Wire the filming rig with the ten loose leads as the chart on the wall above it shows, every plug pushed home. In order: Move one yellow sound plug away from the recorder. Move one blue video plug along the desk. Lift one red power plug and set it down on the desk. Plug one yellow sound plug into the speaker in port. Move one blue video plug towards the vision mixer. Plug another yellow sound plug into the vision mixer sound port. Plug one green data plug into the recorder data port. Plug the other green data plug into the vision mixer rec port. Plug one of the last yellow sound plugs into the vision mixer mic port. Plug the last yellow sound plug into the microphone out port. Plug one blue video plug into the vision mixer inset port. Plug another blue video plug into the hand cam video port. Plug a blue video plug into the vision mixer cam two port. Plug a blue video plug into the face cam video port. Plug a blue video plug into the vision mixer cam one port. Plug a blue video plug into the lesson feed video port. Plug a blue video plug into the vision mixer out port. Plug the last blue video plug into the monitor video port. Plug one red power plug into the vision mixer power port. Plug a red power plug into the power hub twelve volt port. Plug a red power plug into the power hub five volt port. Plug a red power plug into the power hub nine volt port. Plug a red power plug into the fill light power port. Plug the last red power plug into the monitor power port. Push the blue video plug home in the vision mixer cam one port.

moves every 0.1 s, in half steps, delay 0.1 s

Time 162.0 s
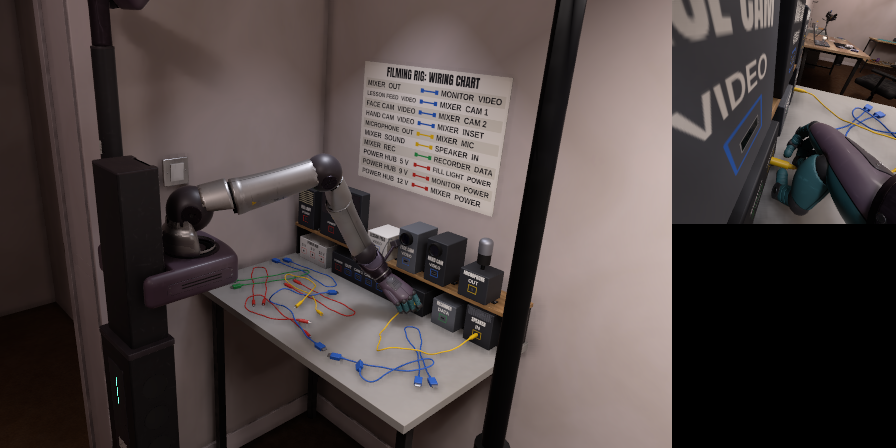C520 R566709638537588529561500421008t517531607i518564608m507544574r490540566l478539560e494594604

R437458463501484502500e488432464
R407456460505468505500e482412446
R376462469508444510500e479408423
R353472486510420517500e481418399
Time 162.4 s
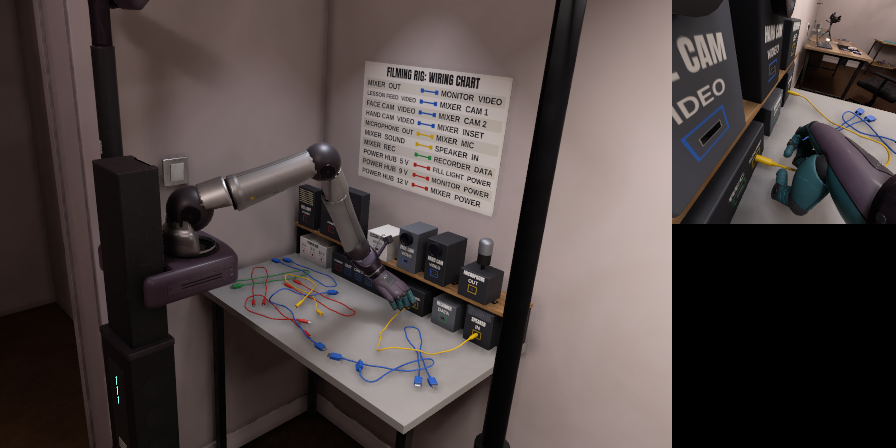C520 R559704633534588532566501425009t517530607i518564608m507544574r490540566l478539560e492585599

R341482514510398521500e485440381
R335488537509382525500
R337490554506374526500
R339492565503370523500
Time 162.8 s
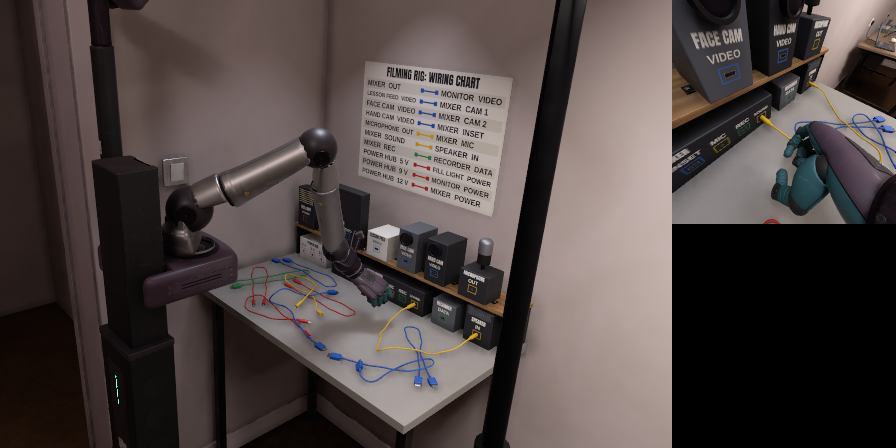C520 R535701634507588546593511464009t517530607i518564608m507544574r490540566l478539560e489574583

R342492570499370520500
R341494574497370514500
R341496576496372509500
R339498575497374503500
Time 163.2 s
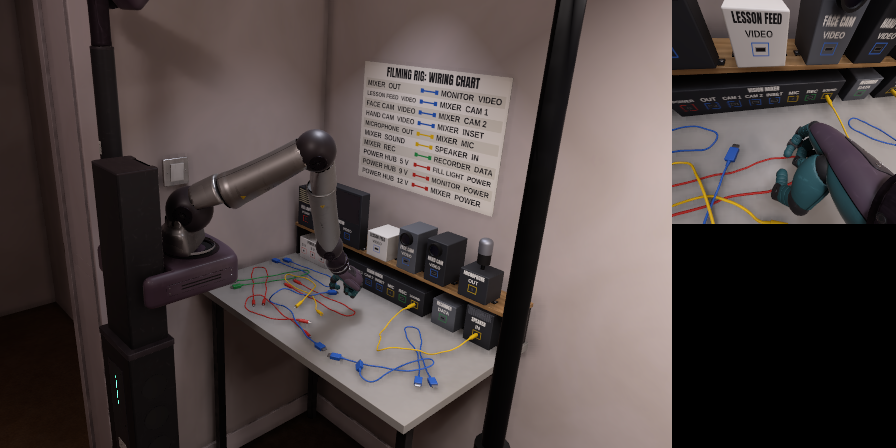C520 R509700645467587537593523530009t517530607i518564608m507544574r490540566l478539560e489574572

R338498577500378498500
R336500577503380495500
R334502578508384492500
R332504576514386491500
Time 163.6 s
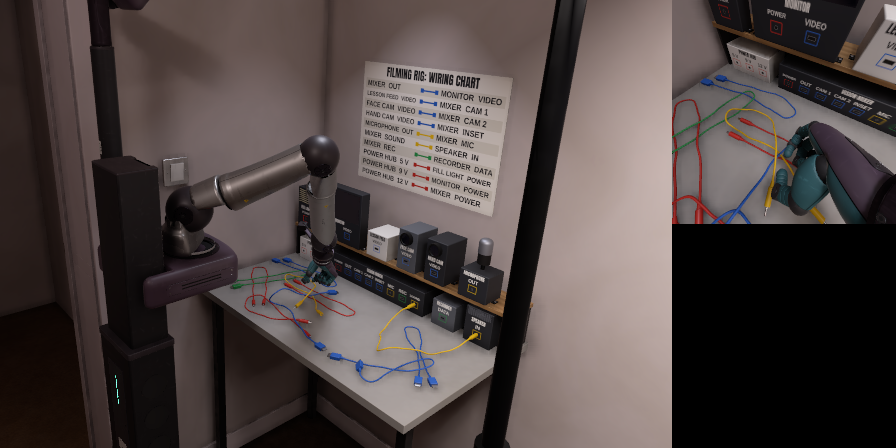C520 R484699655452587508555524580009t517530607i518564608m507544574r490540566l478539560e491578576

R332508576520388492500
R333510572524392495500
R341518565527398498500
R353522558526408502500
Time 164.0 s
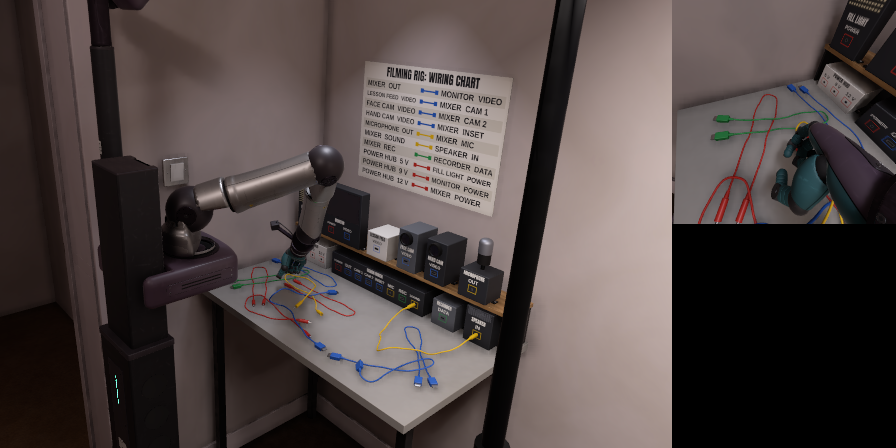C520 R458701666458590487500515599009t517530607i518564608m507544574r490540566l478539560e495587587

R381522544522428503500
R413520531516448504500
R446512518509470504500
R473506508505484503500
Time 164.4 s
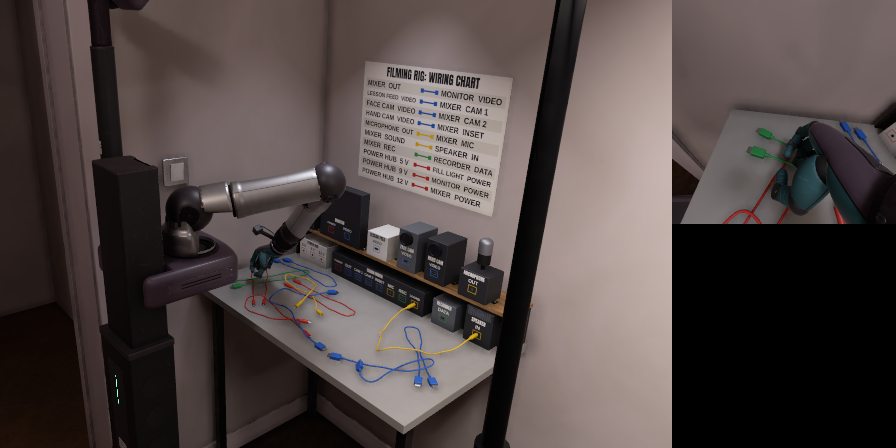C520 R438704674464591480458503591009t517530607i518564608m507544574r490540566l478539560e497601598

hold
hold
hold
hold
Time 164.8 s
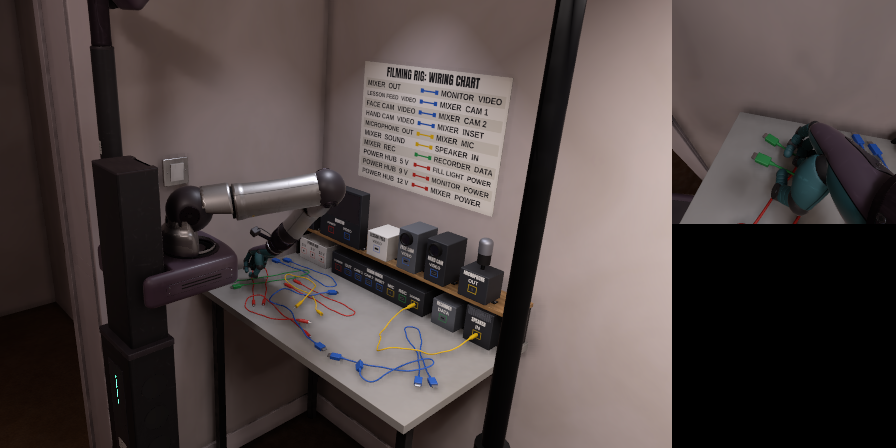C520 R435705675464591480451500587009t517530607i518564608m507544574r490540566l478539560e497604600

R489504495502502499500t500496500i499504500
R476510490503502495500
R451522482504502491500
R431530478507502487500
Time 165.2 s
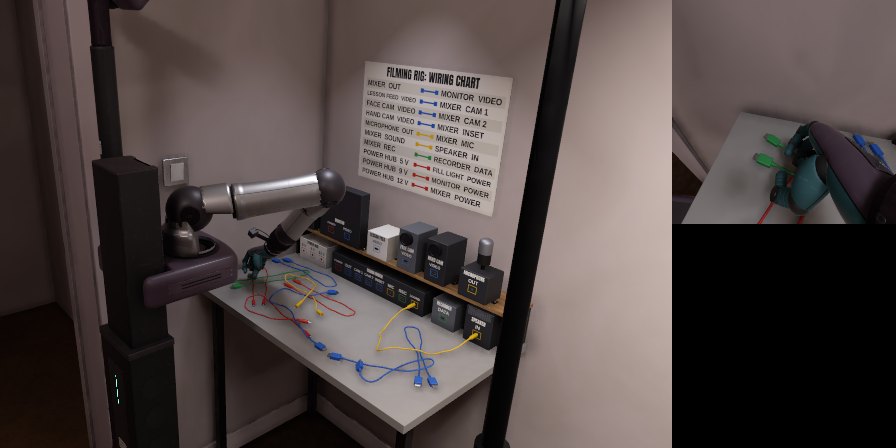C520 R433706675465592481452500588014t517527607i517567608m507544574r490540566l478539560e497604600

R422538475508502485500
R425540476509502486500
R446540483
R471536491
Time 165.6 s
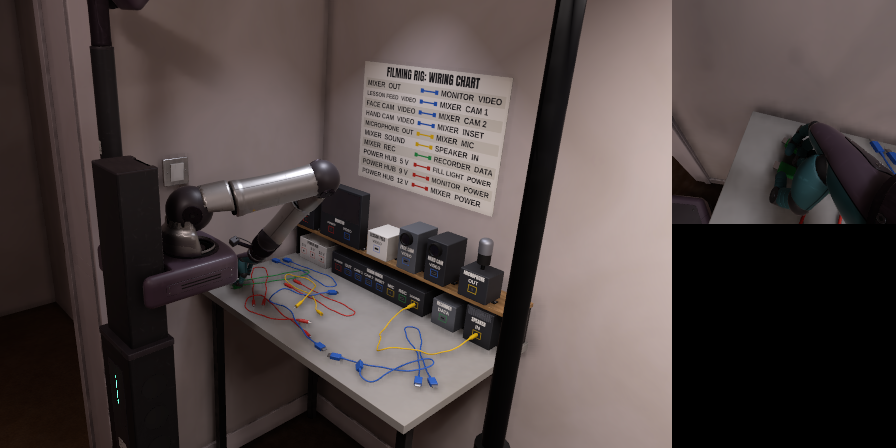C520 R422712672472595485453500588014t517526607i517568608m507544574r490540566l478539560e493601610

R500528502499502504500
R518518510496500509500
R531510516493500513500
R535504516492500515500
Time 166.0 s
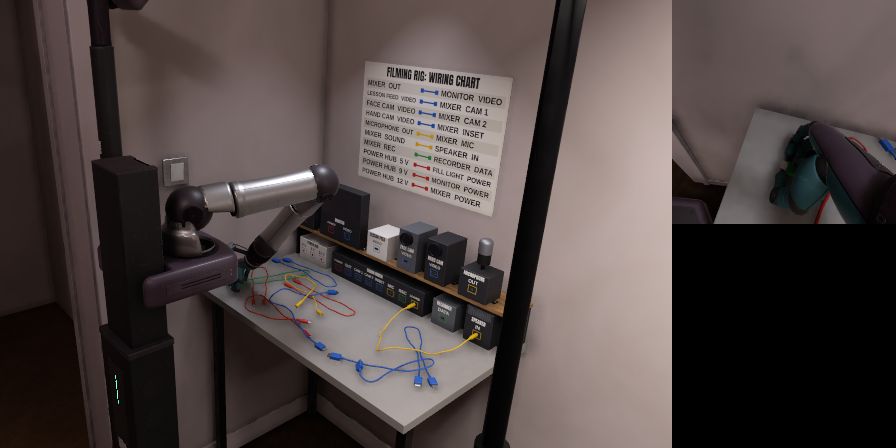C520 R422717672471594484453500588014t517526607i517568608m507544574r490540566l478539560e493604612

R530502513493500511500
R522500509496500509500
hold
hold
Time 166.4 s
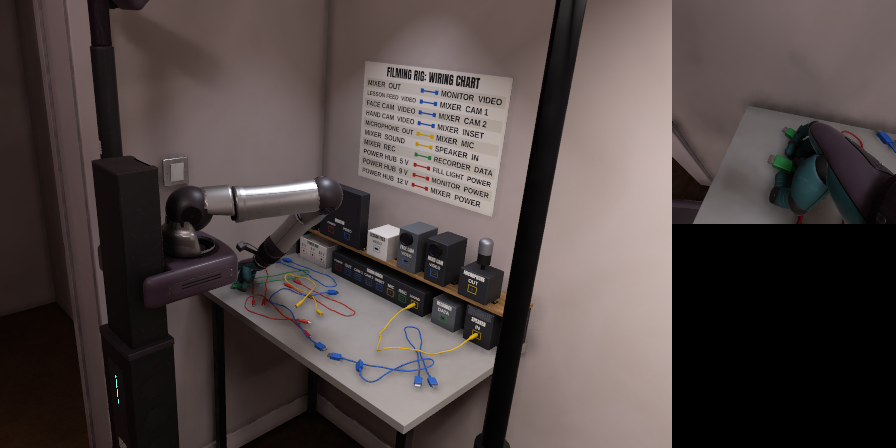C520 R426717675465592481453500588014t517526607i517568608m507544574r490540566l478539560e495611607

hold
hold
hold
Rt500505500i501495500
hold
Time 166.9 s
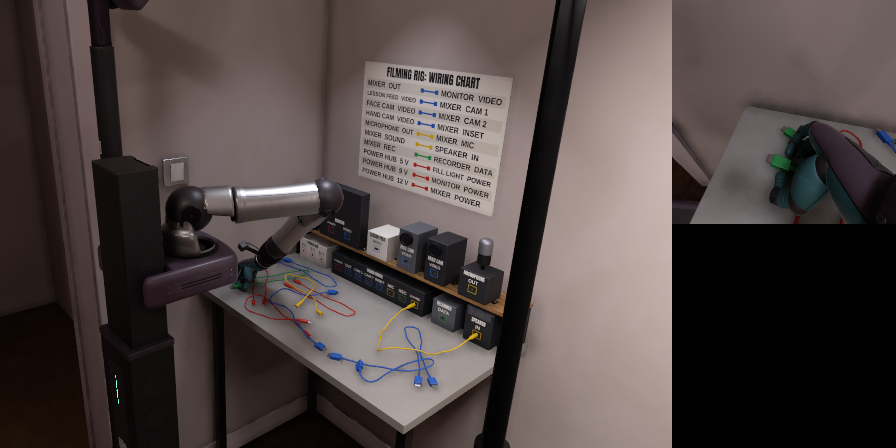C520 R426717675464591481453500588014t517526607i517568608m507544574r490540566l478539560e496612606

Ri501495500
Ri500495500
Rt500501500i500495500
Rt500502500i500495500
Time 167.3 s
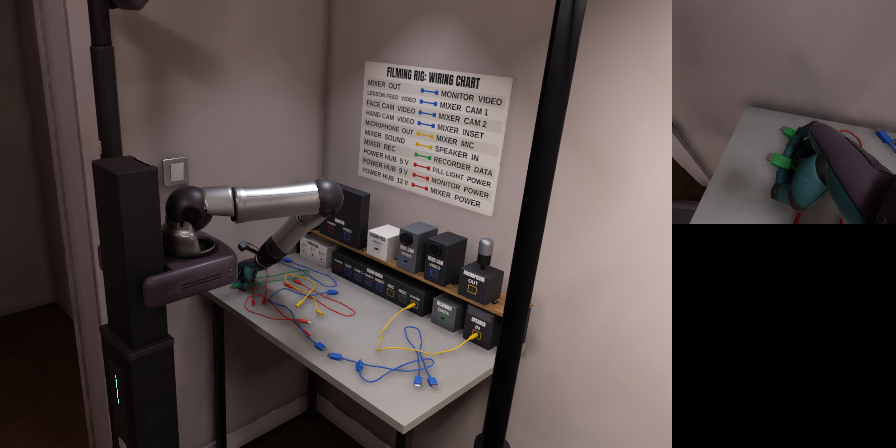C520 R426717675464591481453500588007t517531607i518562608m507544574r490540566l478539560e496612606

R500500498t500503497i501495497m500500499
R500502498t501515491i503486490m500500497r500500498l501500498
R500504498t503525484i505478482r500500497
R499504498t504526483i505476480m500500497l501500497
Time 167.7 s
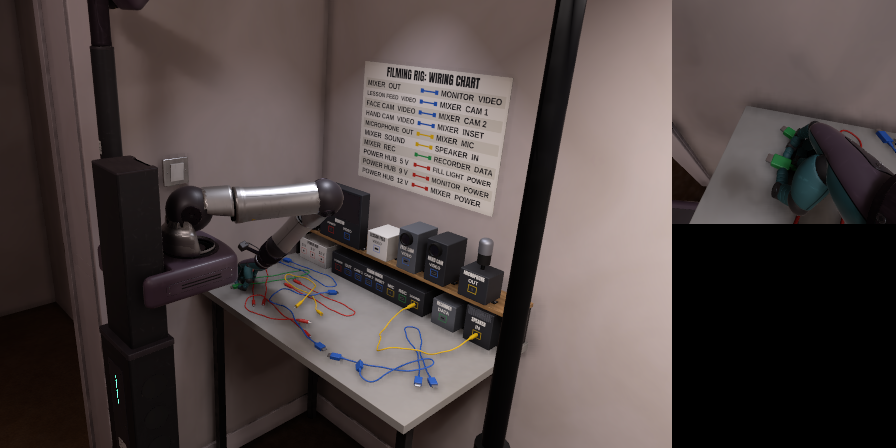C520 R426717675464591481453500588005t517532606i519560608m507544573r490540565l479539559e496613606

R499504498t504528482i504473479m500500497r500500497l501500497
Rm500500497r500500497
Rm500500497l501500498
Rm500500497r500501497l500500498
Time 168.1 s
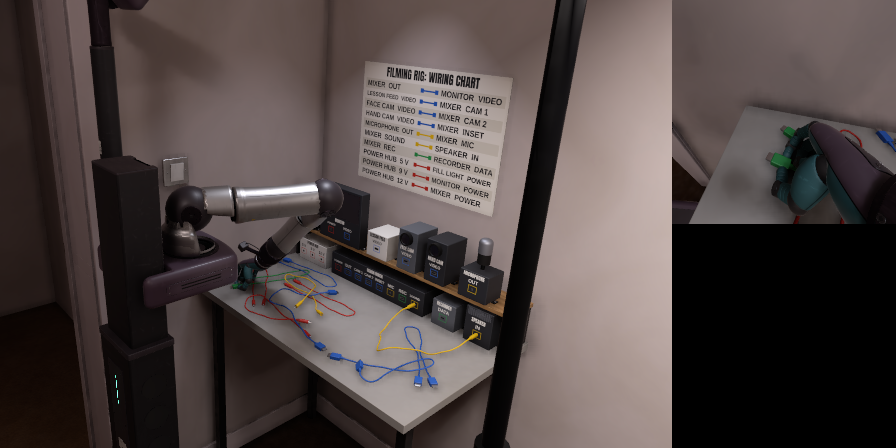C520 R426717675464591481453500588004t518533606i519560608m507544569r490540561l479539556e496613606

hold
Rm500500497r500501497l500500498
hold
hold
Rm500500498r500501499l501499501
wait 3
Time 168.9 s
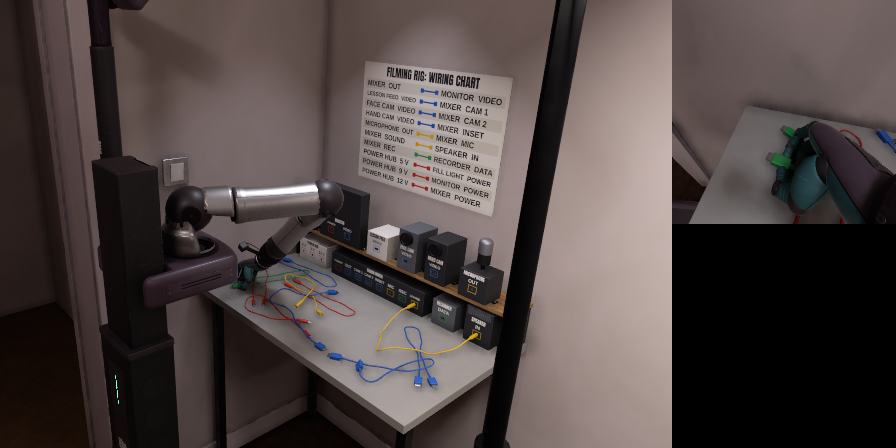C520 R426717675464591481453500588004t518533606i519560608m507544563r490542557l479538554e496613606

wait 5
R499496498
R500486498
R506460499497504505500
R514432501493508511500
R529400501489514520500
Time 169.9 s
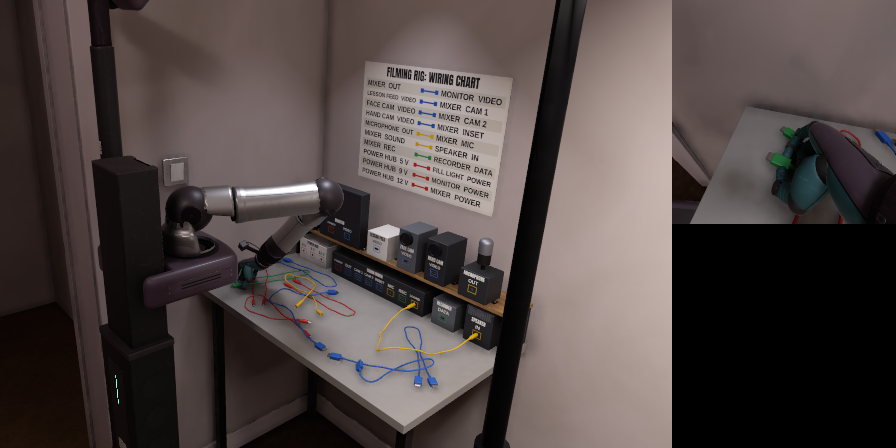C520 R427716675464591481453500588004t518533607i518560608m507544563r490542557l479538554e496611605

R546376498487520528500
R562358498486528532500
R577346495489534530500
R586342491493540523500
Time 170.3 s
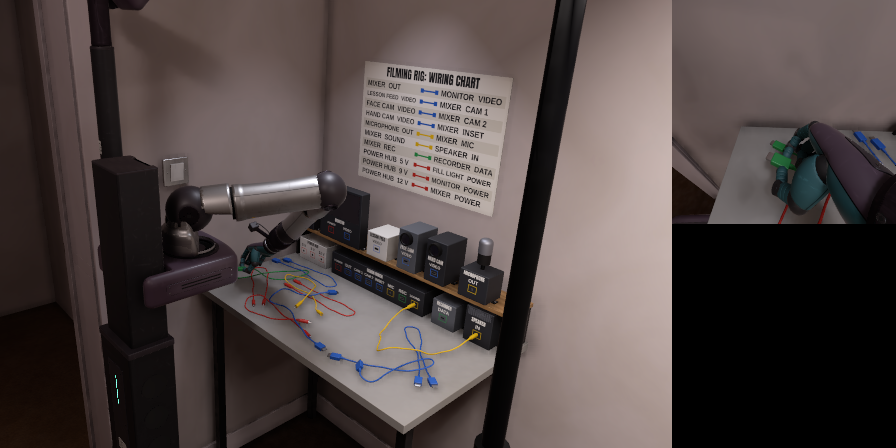C520 R432698675451585480462500593004t518533607i518560608m507544563r490542557l479538554e498604595

R591342490497544514500
R591342490498548508500
R589342496499550504500
R585342506500556502500
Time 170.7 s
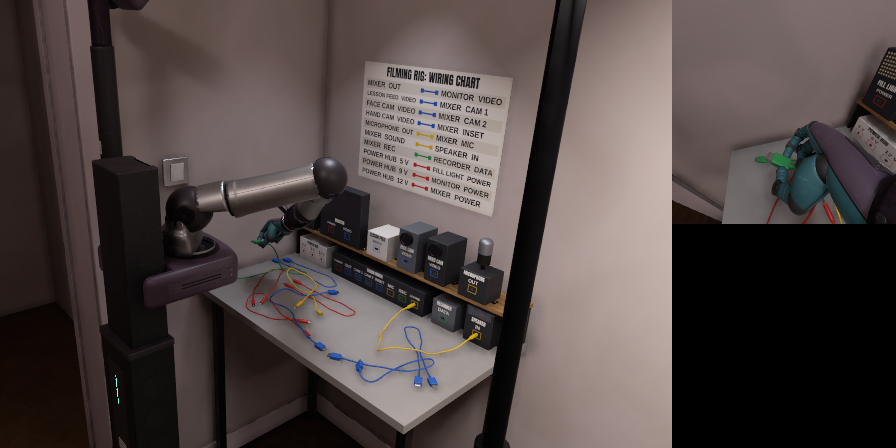C520 R447671675439579492487500599004t518533607i518560608m507544563r490542557l479538554e494585574

R576342516500560500500
R566350524500560500500
R555364529500556500500
R541394526500546500500
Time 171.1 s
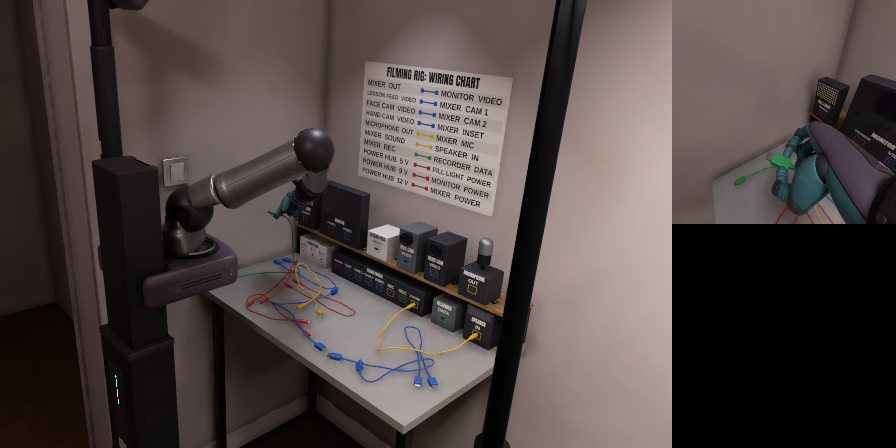C520 R458649677439579509515500599004t518533607i518560608m507544563r490542557l479538554e486570566

R530422521500534500500
R516454512500522500500
hold
R502490500
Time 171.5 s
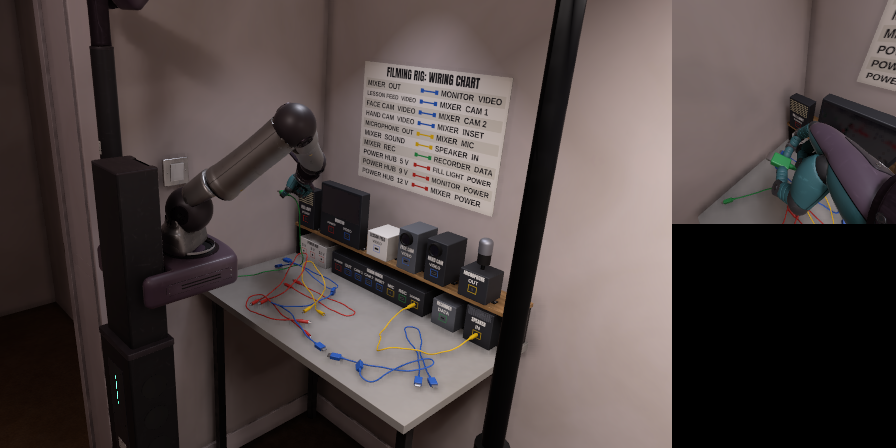C520 R464635681443579521535501594004t518533607i518560608m507544563r490542557l479538554e476557565

hold
hold
hold
hold
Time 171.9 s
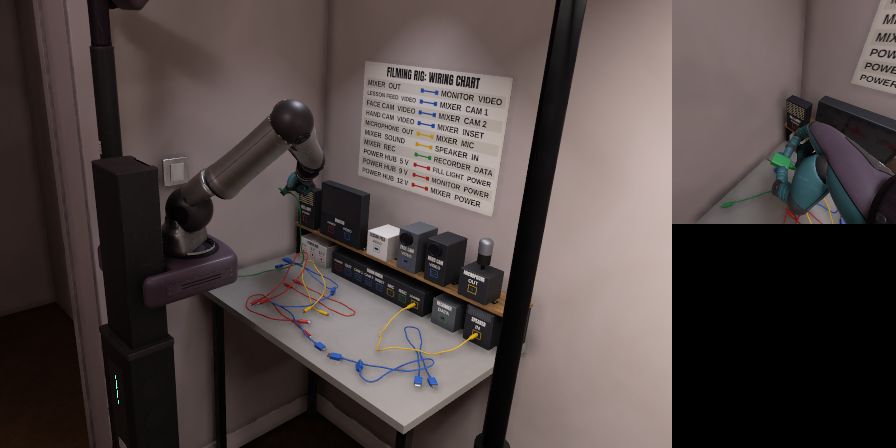C520 R465634682443579522537501593004t518533607i518560608m507544563r490542557l479538554e475556565

hold
hold
R492492500500504500500
R482484506498508500500
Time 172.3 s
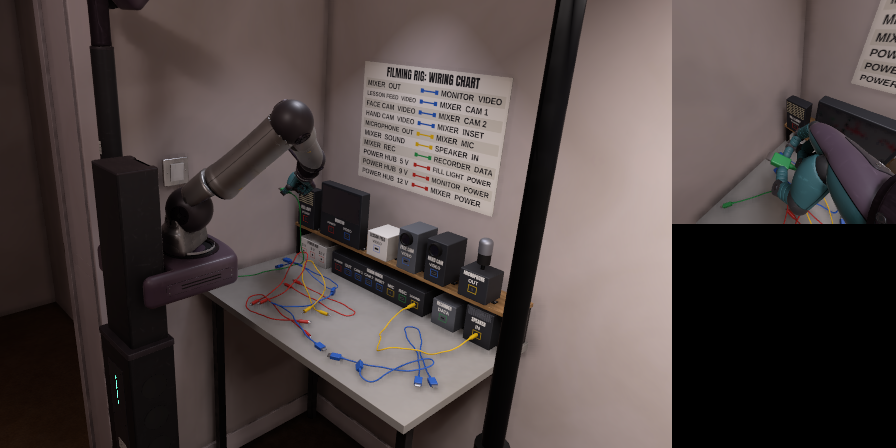C520 R465634682443579522537501593004t518533607i518560608m507544563r490542557l479538554e475556565

R468470513495518497500
R452456522491528496500
R433438530487540495500e361388550
R420424537485548494500e316380559
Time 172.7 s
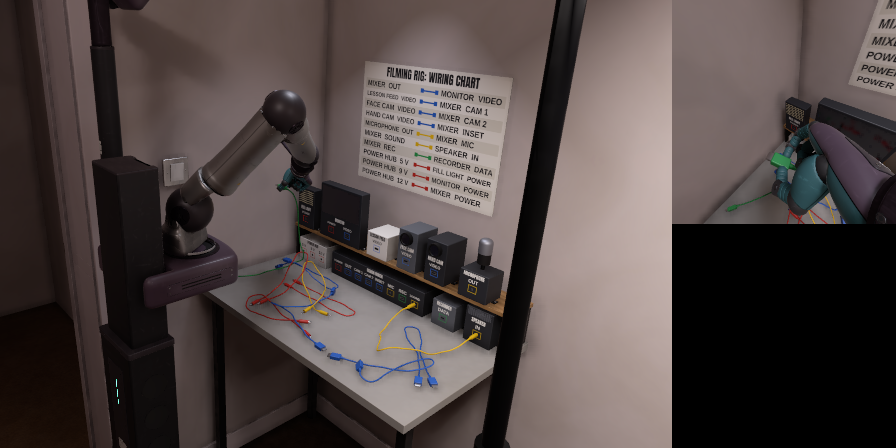C520 R461631684445580525544502590004t518533607i518560608m507544563r490542557l479538554e468549568

R410414541481556495500e276388562
R408410540478562497500e253410561
R409406538478566499500
R414402533479566501500
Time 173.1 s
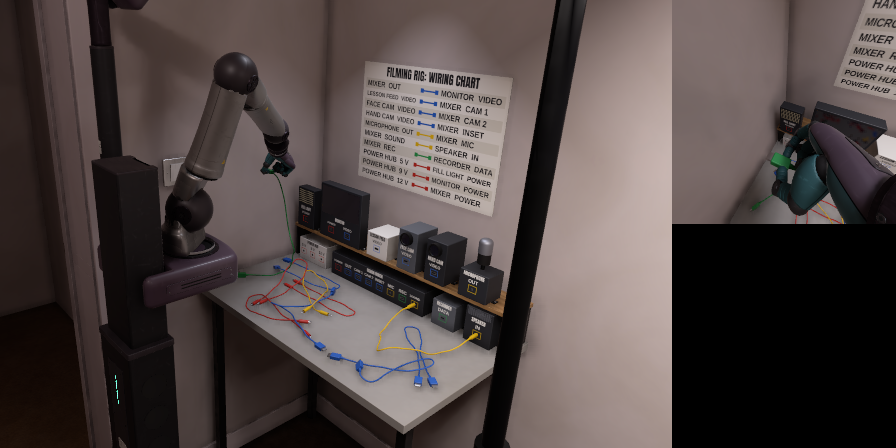C520 R449619690455584530567510574004t518533607i518560608m507544563r490542557l479538554e438531577

R420398526479568503500
R429394522480572508500
R441394517480572508500
R449396515484568508500
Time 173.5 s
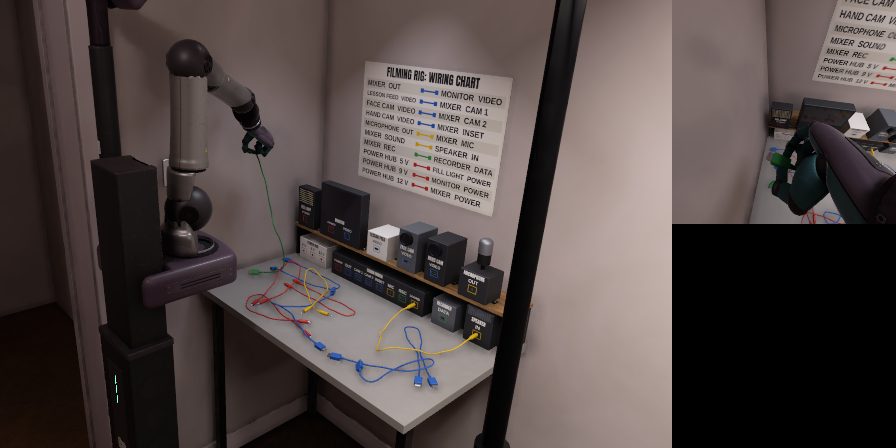C520 R436605695465588533588519545004t518533607i518560608m507544563r490542557l479538554e416528580

R461402509486558509500
R470410505488546509500
R477418501489536510500
R484426498492526508500
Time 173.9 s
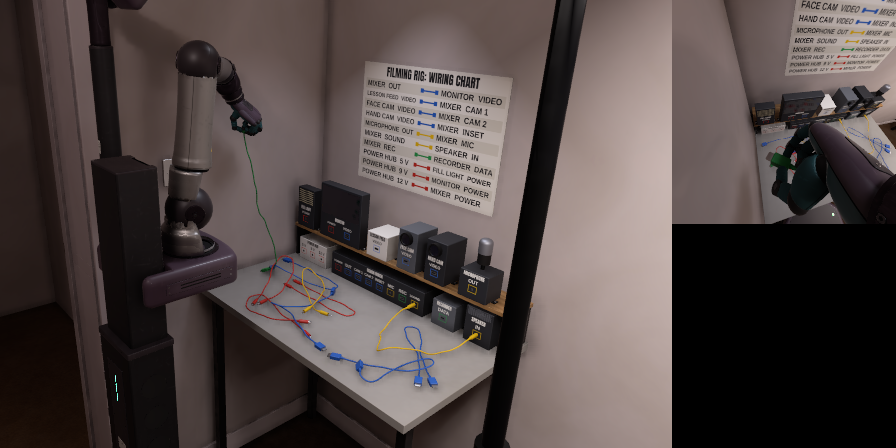C520 R429589698473589536596525512004t518533607i518560608m507544563r490542557l479538554e421528585

R490430498494520507500
R494436499
R497440497497508503500
R499444498
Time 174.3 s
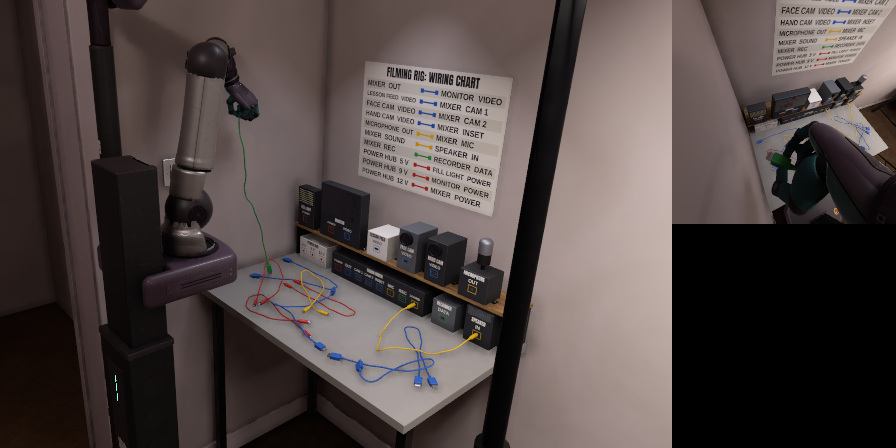C520 R427578698474589537596528499004t518533607i518560608m507544563r490542557l479538554e425529589

R499444496
R501444494
R504440493
R506438493
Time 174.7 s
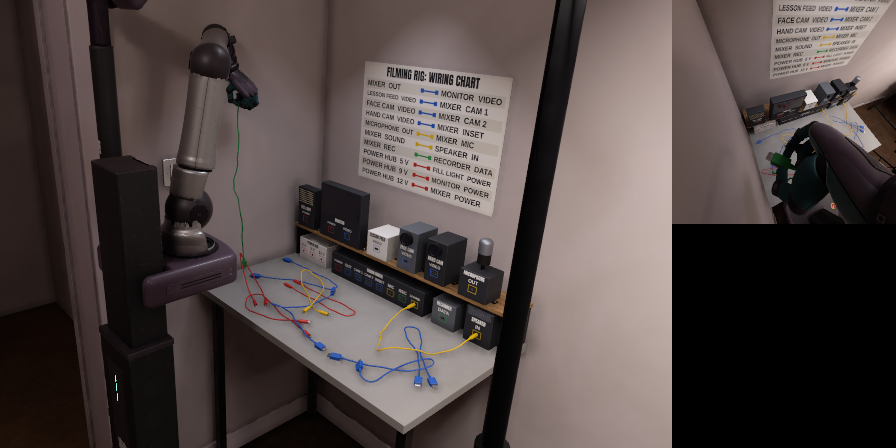C520 R427569698474589536596529497004t518533607i518560608m507544563r490542557l479538554e426529590

R508438494e513504513
R510442494e513504513
R508452494e511504513
R506464493e508504510
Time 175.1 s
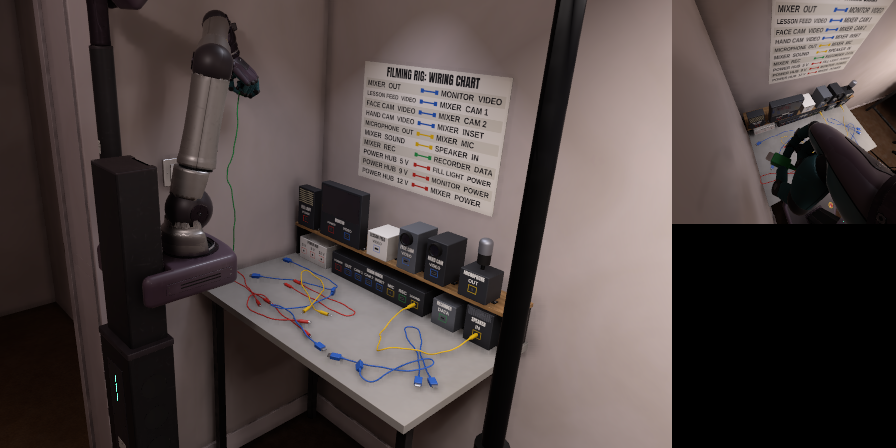C520 R428560698474589536596529497004t518533607i518560608m507544563r490542557l479538554e427530592

R503476495
hold
hold
hold
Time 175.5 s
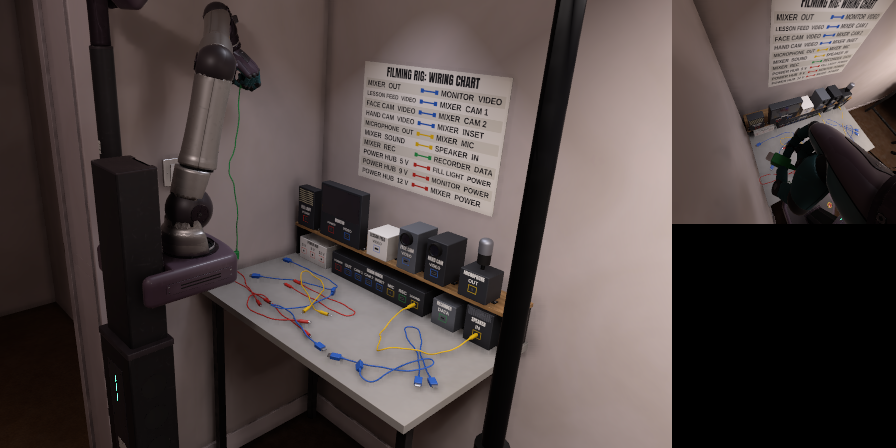C520 R428556697474589536596529497004t518533607i518560608m507544563r490542557l479538554e428530593

hold
hold
hold
R501498494
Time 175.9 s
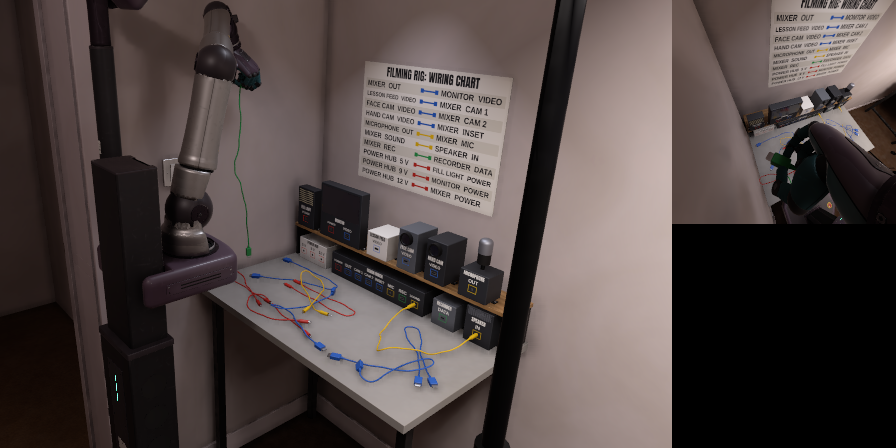C520 R428555697474589536596529497004t518533607i518560608m507544563r490542557l479538554e428530594

R502498492
hold
hold
hold
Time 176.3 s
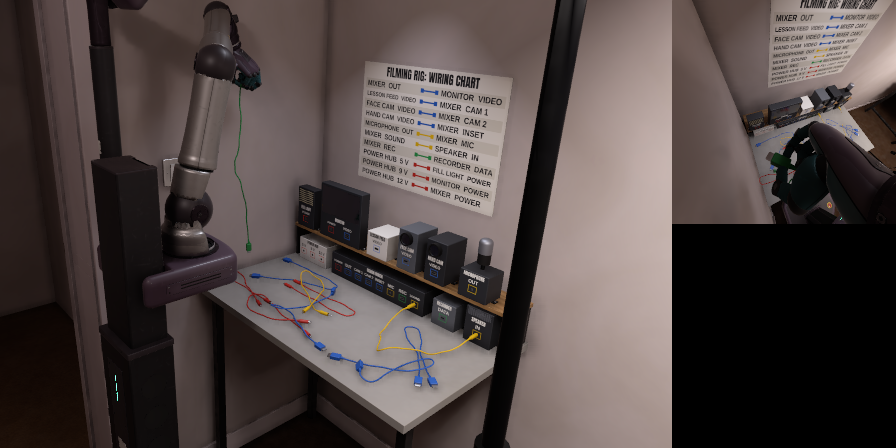C520 R429555697474589536596529497004t518533607i518560608m507544563r490542557l479538554e428530593

hold
hold
hold
hold
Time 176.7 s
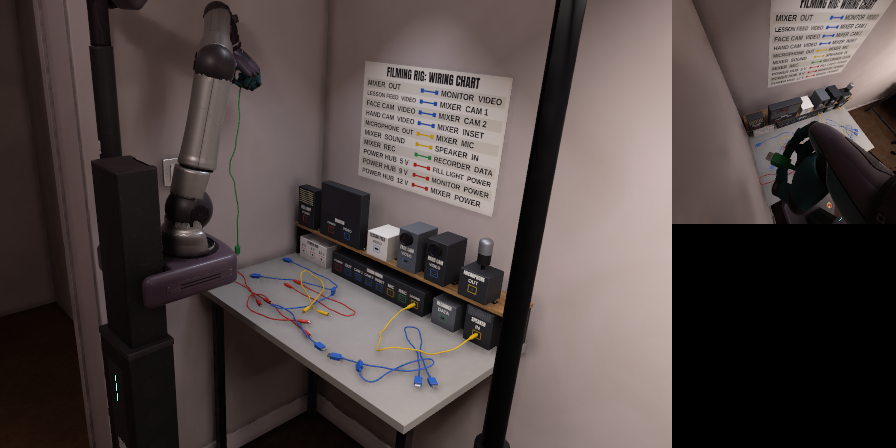C520 R429555697474589536596529497004t518533607i518560608m507544563r490542557l479538554e428530593

hold
hold
hold
hold
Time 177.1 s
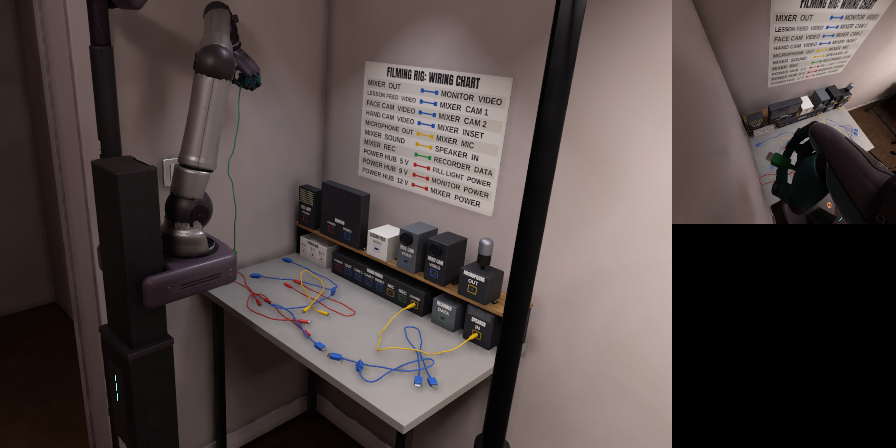C520 R429555697474589536596529497004t518533607i518560608m507544563r490542557l479538554e428530593

hold
hold
hold
hold
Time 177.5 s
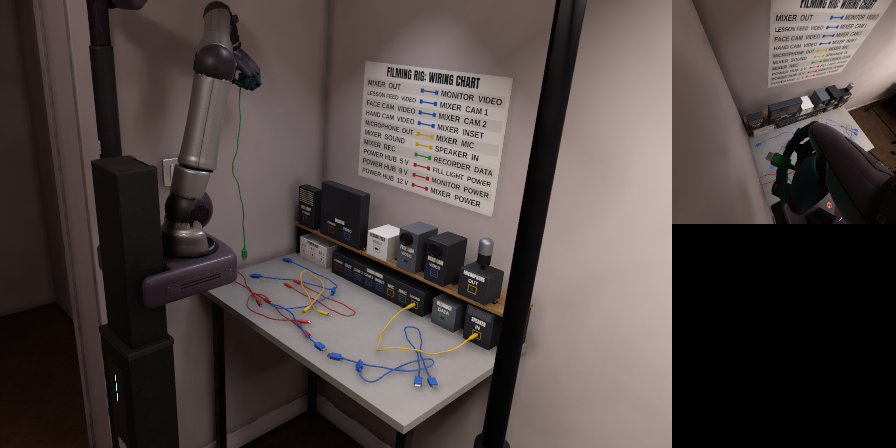C520 R429555697474589536596529497004t518533607i518560608m507544563r490542557l479538554e428530593

hold
hold
hold
hold
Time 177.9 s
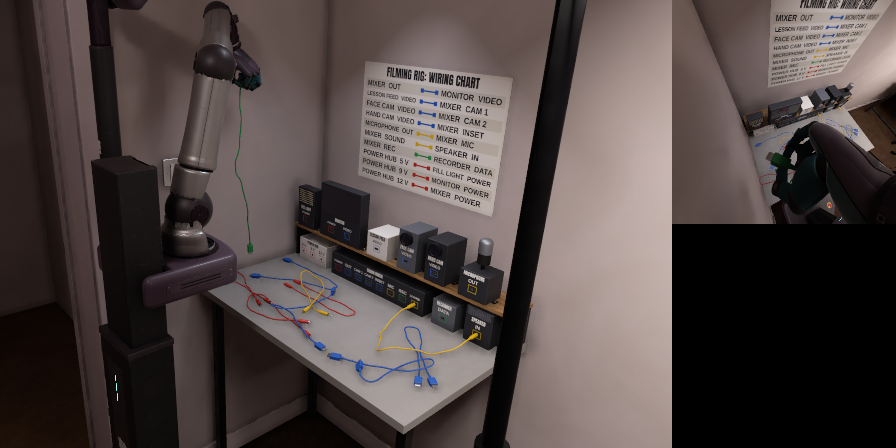C520 R429555697474589536596529497004t518533607i518560608m507544563r490542557l479538554e428530593

hold
hold
hold
hold
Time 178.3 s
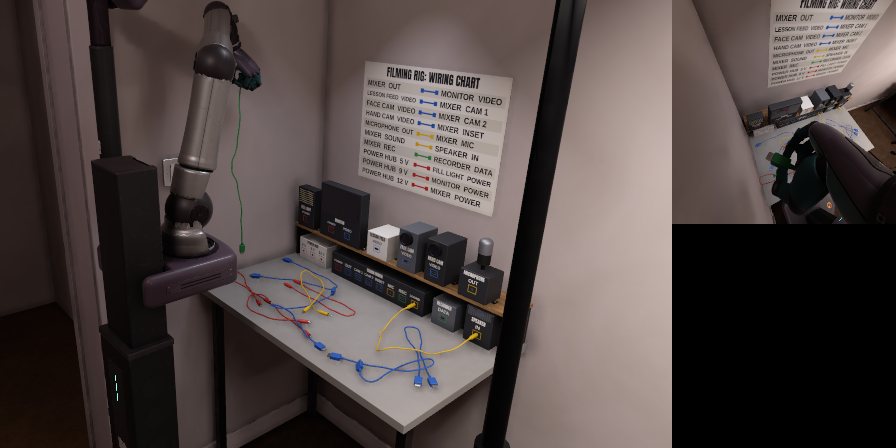C520 R429555697474589536596529497004t518533607i518560608m507544563r490542557l479538554e428530593

hold
hold
hold
hold
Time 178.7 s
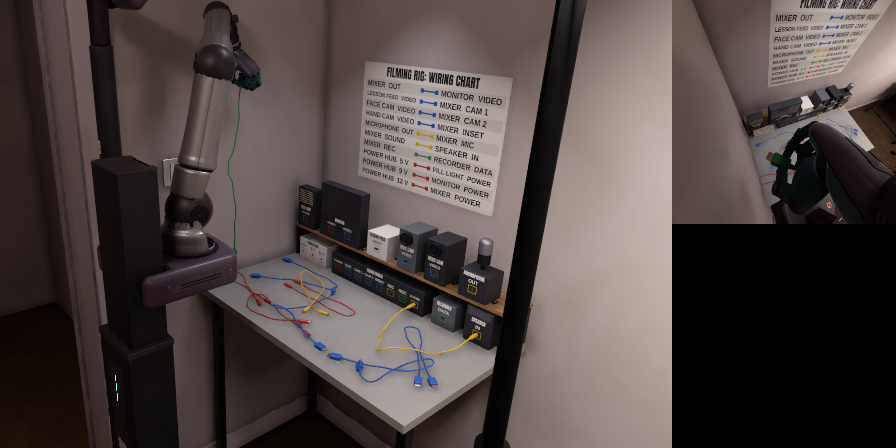C520 R429555697474589536596529497004t518533607i518560608m507544563r490542557l479538554e428530593

hold
hold
hold
hold
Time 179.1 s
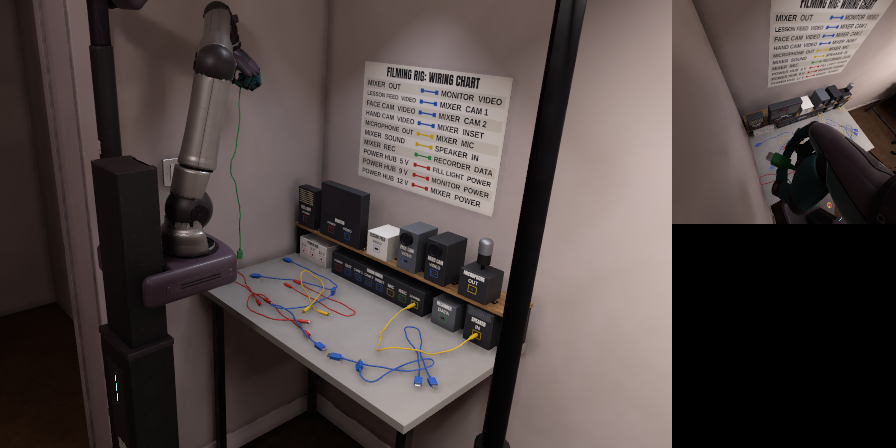C520 R429555697474589536596529497004t518533607i518560608m507544563r490542557l479538554e428530593

hold
hold
hold
hold
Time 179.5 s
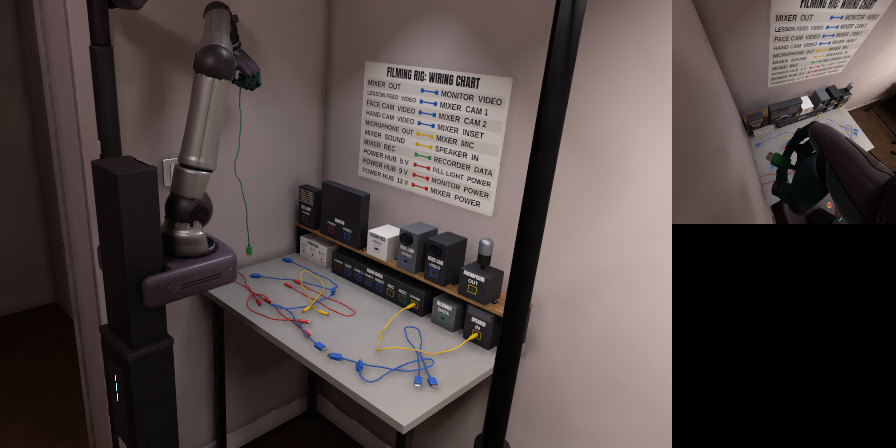C520 R429555697474589536596529497004t518533607i518560608m507544563r490542557l479538554e428530593

hold
hold
hold
hold
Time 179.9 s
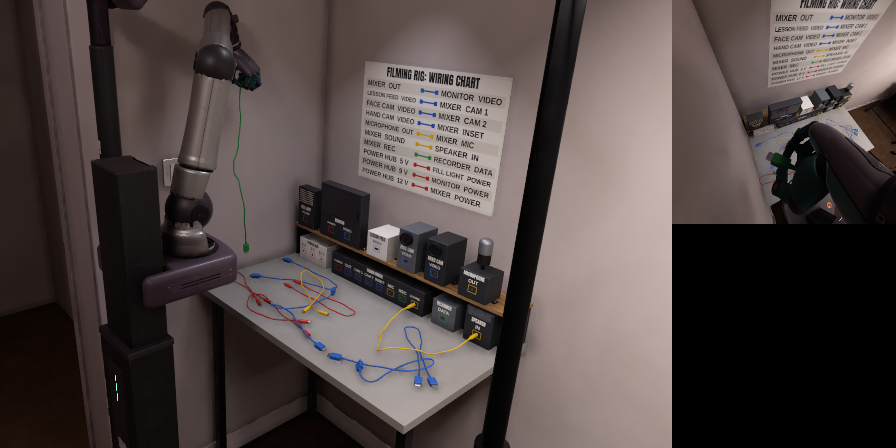C520 R429555697474589536596529497004t518533607i518560608m507544563r490542557l479538554e428530593

hold
hold
hold
hold
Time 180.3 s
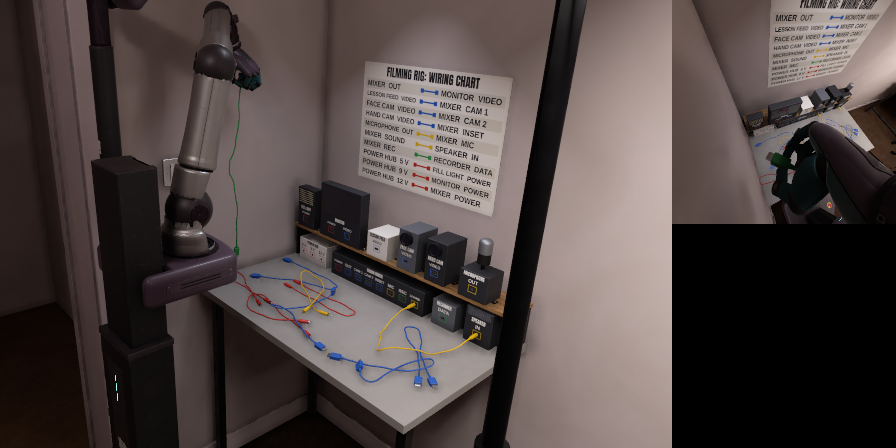C520 R429555697474589536596529497004t518533607i518560608m507544563r490542557l479538554e428530593

hold
hold
hold
hold
